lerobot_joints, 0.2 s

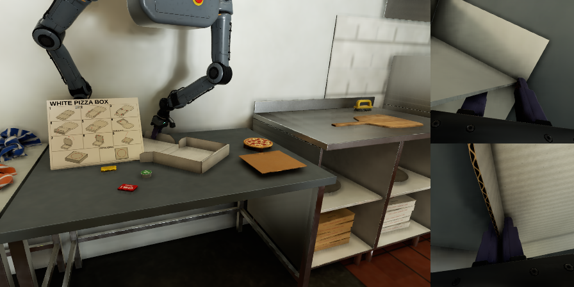R joints -13 -1 -20 78 -3 -42 -7, 353 -49 22, 33 25 -91, -47 88 7, 9. L joints 54 31 -117 63 -57 -14 39, 332 353 32, -23 26 -94, 97 2 -23, 40. Torso joints 681. Base. Camera -1005 526 461, 76 -57 -31, -59 -81 2
{"right_j1.pos": -13.0, "right_j2.pos": -1.5, "right_j3.pos": -20.1, "right_j4.pos": 77.5, "right_j5.pos": -2.9, "right_j6.pos": -42.3, "right_j7.pos": -6.7, "right_grip.pos": 10, "left_j1.pos": 53.5, "left_j2.pos": 30.8, "left_j3.pos": -116.6, "left_j4.pos": 63.0, "left_j5.pos": -56.5, "left_j6.pos": -13.6, "left_j7.pos": 38.9, "left_grip.pos": 42, "t1.pos": 680.7, "forward.pos": 0.0, "left.pos": 0.0, "turn_left.pos": 0.0}

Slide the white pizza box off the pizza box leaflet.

{"right_j1.pos": -12.6, "right_j2.pos": 0.6, "right_j3.pos": -21.5, "right_j4.pos": 77.7, "right_j5.pos": 2.2, "right_j6.pos": -43.7, "right_j7.pos": -8.7, "right_grip.pos": 0, "left_j1.pos": 53.3, "left_j2.pos": 31.0, "left_j3.pos": -118.6, "left_j4.pos": 61.5, "left_j5.pos": -57.6, "left_j6.pos": -15.6, "left_j7.pos": 37.8, "left_grip.pos": 43, "t1.pos": 680.6, "forward.pos": -0.1, "left.pos": 0.0, "turn_left.pos": 0.0}
